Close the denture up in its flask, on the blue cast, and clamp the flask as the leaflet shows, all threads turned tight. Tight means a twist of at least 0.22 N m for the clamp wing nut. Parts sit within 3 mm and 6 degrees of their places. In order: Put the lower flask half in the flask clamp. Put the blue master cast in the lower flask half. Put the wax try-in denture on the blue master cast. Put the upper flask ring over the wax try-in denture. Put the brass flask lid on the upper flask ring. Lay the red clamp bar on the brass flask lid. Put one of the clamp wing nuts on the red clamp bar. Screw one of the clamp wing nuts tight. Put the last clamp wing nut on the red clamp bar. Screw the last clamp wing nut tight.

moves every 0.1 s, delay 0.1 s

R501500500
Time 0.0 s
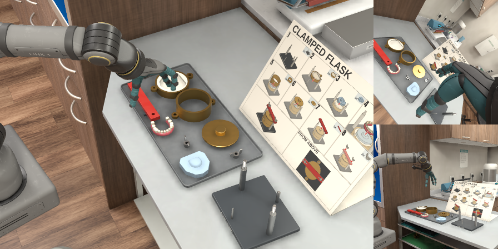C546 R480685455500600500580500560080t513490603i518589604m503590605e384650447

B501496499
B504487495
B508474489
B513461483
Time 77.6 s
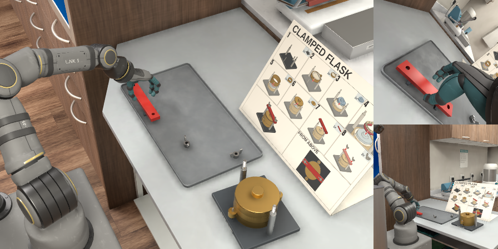C546 R466749523500600500589500546035t513519604i517566605m504569605e399674451

R501506500t500491501i500502500m500499501
R501506500
R501506499
R501506499m500501500
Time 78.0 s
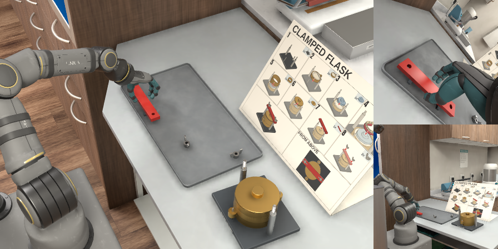C546 R466751523500600500589500546038t513515604i517565605m504566605e399675452

hold
hold
R501501500
hold
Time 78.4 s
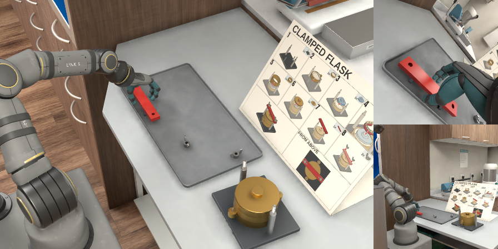C546 R466752523500600500589500546041t513512605i517566605m504567605e399676452

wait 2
Rt500503500i500497500m500497500
Rt500506500i500495500m500495500
Rm500495500
Rt500505500i500495500m500495500
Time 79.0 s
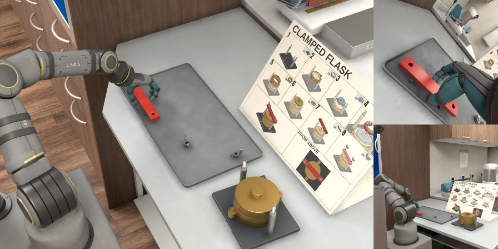C546 R466752523500600500589500546037t513514605i517564605m504565605e399676452

Rt500504500i500496500m500495500
Rt500504500i500496500m500495500
Rt500504500i500496500m500495500
Rt500505500i500498500m500499500
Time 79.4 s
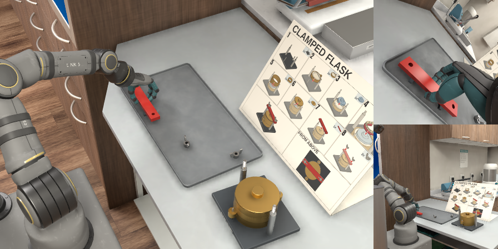C546 R466752523500600500589500546027t513519605i517559605m504559605e399676452

Rt500505499i500497499m500498499
Rt501514496i500492498m500495498
Rt502522493i500486496m500491497
Rt502523492i500485496m500491497
R502498498t502523492i499484495m500490497
R504493495
R509488489
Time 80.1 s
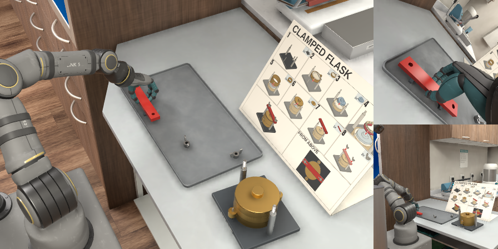C546 R466752523500600500589500546022t513522604i517557605m503557605e399676452

R516482480t502524491
R523479471
R530476461499500501500
R536475452499501501500
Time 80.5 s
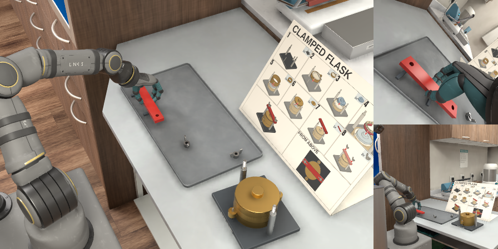C546 R471748517500600501589500546022t513522604i517557605m503557606e400672449

R541476446
R544477442
R545478441500502500500
R545478441
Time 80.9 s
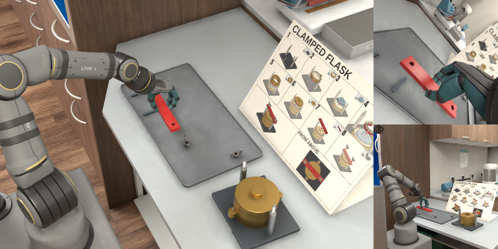C546 R484740501499600500589500545022t513522604i517557605m503557606e407662441

R545478441
R545478440499502500500
R545478440
R545478440499502500500
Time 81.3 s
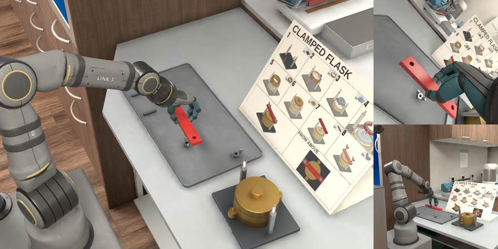C546 R498734482499600500590500544022t513522604i517557605m503557606e415655430

R545478440499502500500
R545478440
R545478441500502500500t501523492
R545478441
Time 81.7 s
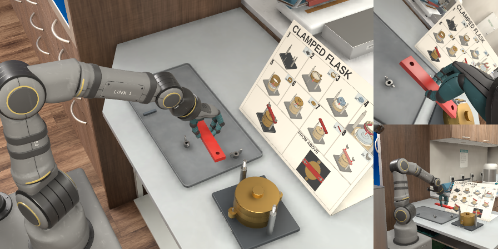C546 R512727464499600500591501542022t513522604i517557605m503557606e423651420

R545479440500502500500
R545479440
R544482442
R541486446499502499500
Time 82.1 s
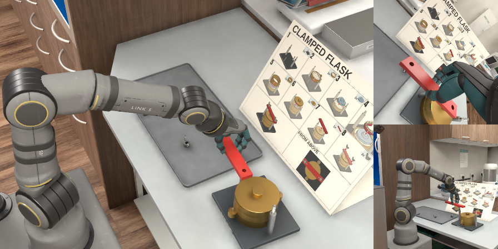C546 R526721445499600500591501541022t513522604i517557605m503557606e430650413

R536494453
R530501461
R521509472
R514513482e516505483
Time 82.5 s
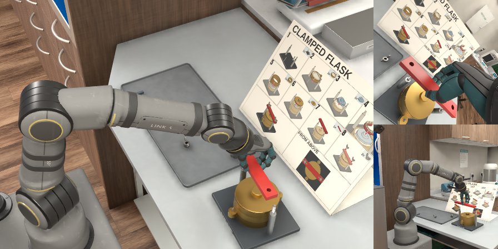C546 R537719431499600500592501539022t513522604i517557605m503557606e439651406

R507511491500500500500e510503488
R503506496e505502493
hold
hold
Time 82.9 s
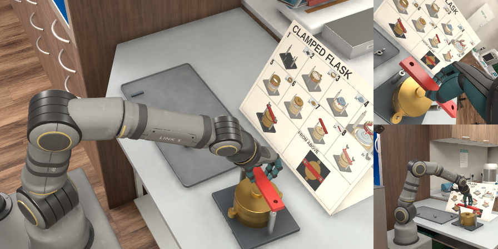C546 R539723427499600499592501539022t513522604i517557605m503557606e443653402

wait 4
R500499501
hold
Rt500523492m501490496
hold
hold
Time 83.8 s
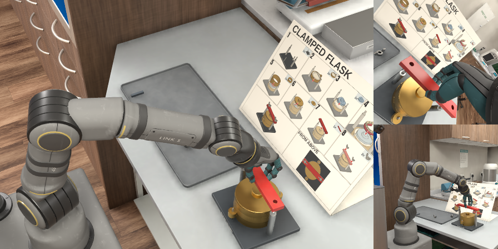C546 R539723427499600499592501539022t513522604i517557605m503557606e443653402

R500499500500500499500
R499499500499499497500
hold
R499500500
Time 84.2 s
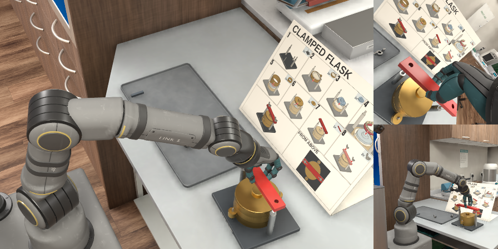C546 R539723427500600499592500539022t512522604i517557605m504557606e443652402

R500502499500499499500
hold
R501502499
R500502500
